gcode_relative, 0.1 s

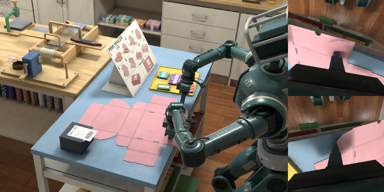R 415 -171 27, 9 30 -95, -3 95 30, 0. L 417 94 21, 12 -27 -96, 4 96 -27, 0. Base. Camera 195 1510 1199, 20 -81 -56, -97 -26 3

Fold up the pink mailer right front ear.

T1 G91 G1 X0.0 Y7.5 Z8.2
T2 G91 G1 X0.0 Y0.0 Z0.0 A0.0 B0.0 C0.0 S0.3
